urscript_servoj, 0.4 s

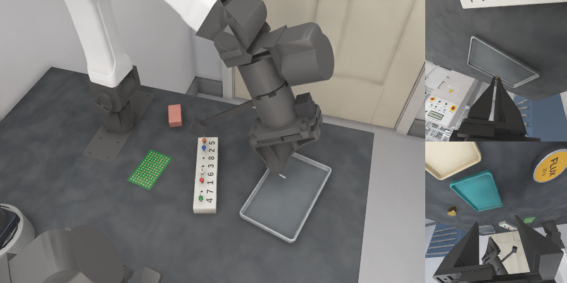R joints 45 -8 124 34 72 -32, 266 -55 85, 12 55 -83, -99 16 -4, 75. L joints 6 0 120 31 82 11, 396 236 63, 46 -18 -87, -1 98 -21, 7. Camera 445 -138 579, -25 59 -77, 94 33 -5
servoj([0.7822, -0.1408, 2.1592, 0.6014, 1.2638, -0.5618]) # right
rq_move(0) # right
servoj([0.0965, 0.0016, 2.1028, 0.5349, 1.4371, 0.1944]) # left
rq_move(232) # left

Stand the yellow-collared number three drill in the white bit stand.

servoj([0.0407, 0.0197, 2.0043, 0.8162, 1.3959, 0.4752]) # left
rq_move(255) # left
